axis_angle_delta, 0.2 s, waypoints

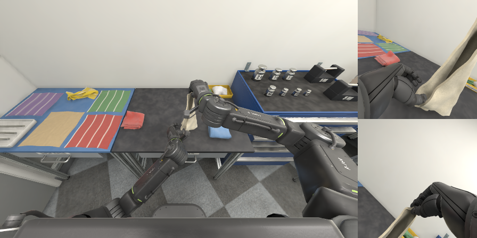R 552 -56 1124, 65 14 -74, 73 16 67, 0, tips 12 33 105, 19 41 105, 7 44 107, -9 36 47, -19 35 43. L 501 -9 931, 67 -52 -53, -61 -79 0, 27, tips 13 -20 104, 20 -59 105, 5 -59 105, -8 -34 55, -18 -33 50. Base. Head 0 50. Camera 130 -1 1448, 64 0 -77, 0 -100 0

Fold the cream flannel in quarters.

right position: 0.0 0.0 0.0; rotation: -0.99 0.00 -0.12 0.1; thumb: 0.3 1.8 -0.7; index: -0.2 -0.9 -0.4; middle: -0.3 -1.0 -0.5; ring: 0.0 -0.1 0.0; little: 0.0 0.0 0.0
left position: -0.1 -0.1 -0.4; gripper: 2.0; thumb: 0.0 -0.4 0.0; index: 0.0 0.4 0.0; middle: 0.0 0.3 0.0; ring: 0.0 0.0 0.0; little: 0.0 0.0 0.0
base: 0.0 0.0 0.0
head: 0.1 0.0
